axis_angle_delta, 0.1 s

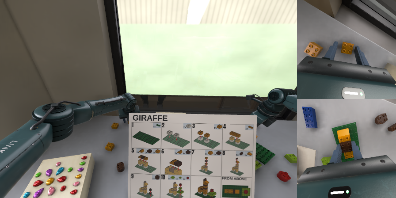R 572 -463 823, 19 9 -98, 51 -86 1, 30. L 685 144 759, 39 11 -91, 28 -96 0, 52. Base. Camera 119 4 1255, 85 4 -52, 4 -100 0

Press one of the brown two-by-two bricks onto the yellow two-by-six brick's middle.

right position: 0.0 0.0 -0.1; rotation: -0.03 0.83 -0.56 0.5; gripper: 0.1
left position: 0.0 -0.1 0.0
